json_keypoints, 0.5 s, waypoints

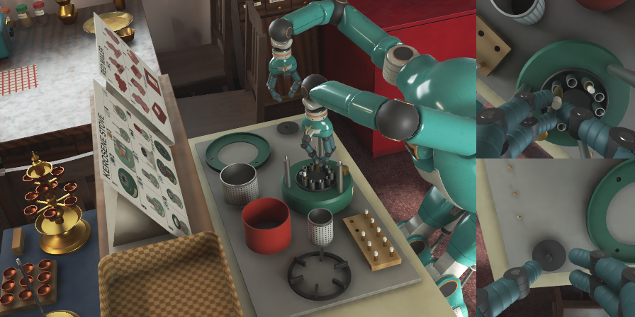R 437 -377 201, 0 -1 -100, 100 -7 1, 25, tips 0 -22 146, 12 20 147, -12 20 147. L 455 -16 192, -1 1 -100, 67 -74 -2, 0, tips 0 9 145, 12 -10 148, -12 -6 146. Base. Camera 929 1283 1245, -15 -79 -60, -96 26 -11
{"right": {"points": [436.3, -376.1, 320.5, 414.4, -375.5, 200.4, 459.3, -378.5, 200.6], "thumb": [0.0, -21.8, 145.7], "index": [11.5, 20.3, 146.7], "middle": [-11.5, 20.3, 146.8]}, "left": {"points": [457.1, -17.1, 311.8, 462.1, -23.5, 191.6, 448.6, -8.7, 192.0], "thumb": [0.0, 9.3, 145.2], "index": [11.5, -9.6, 147.6], "middle": [-11.5, -5.7, 145.9]}, "base": [0.0, 0.0, 0.000]}

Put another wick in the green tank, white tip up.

{"right": {"points": [436.3, -376.7, 320.6, 414.3, -375.9, 200.5, 459.5, -379.0, 200.7], "thumb": [0.0, -21.9, 145.6], "index": [11.5, 20.1, 146.7], "middle": [-11.5, 20.1, 146.8]}, "left": {"points": [482.5, -86.6, 275.3, 490.6, -89.9, 155.2, 472.0, -82.6, 155.4], "thumb": [0.0, 6.1, 144.1], "index": [11.5, -3.7, 145.5], "middle": [-11.5, -5.9, 146.7]}, "base": [0.1, -0.6, 0.000]}
